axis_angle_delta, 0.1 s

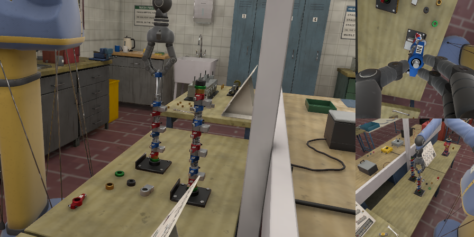R 591 -300 427, -1 0 -100, -99 11 1, 20, tips 0 -22 176, 15 24 178, -15 17 177. Base. Camera 650 -1614 602, 2 96 -28, 100 -1 6

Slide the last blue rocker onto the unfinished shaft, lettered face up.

position: -0.1 -0.1 -2.7; rotation: 0.74 -0.67 0.09 0.1; gripper: 0.5; thumb: 0.0 0.8 -0.3; index: 0.0 -1.1 -0.3; middle: 0.0 -0.2 -0.1
base: 0.0 0.0 0.0
